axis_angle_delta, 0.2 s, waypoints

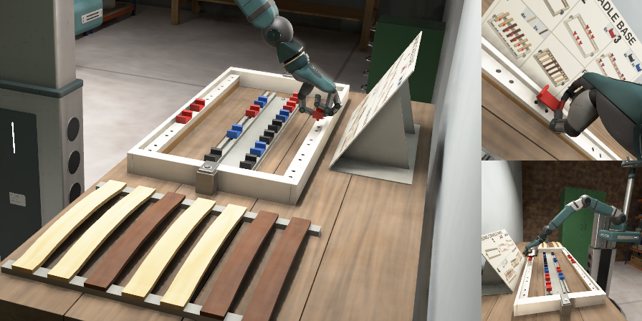R 77 -718 74, -1 -4 -100, 1 -100 4, 12, tips 17 28 107, 18 64 108, 6 44 63. Base. Camera -1534 -948 649, 89 23 -40, 28 -96 7

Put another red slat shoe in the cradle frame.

position: -0.1 0.0 -0.7; rotation: -1.00 -0.05 -0.08 0.4; gripper: 0.0; thumb: 0.0 0.6 -0.3; index: 0.1 -0.8 -0.3; middle: 0.0 -0.1 0.1
base: 0.0 0.0 0.0
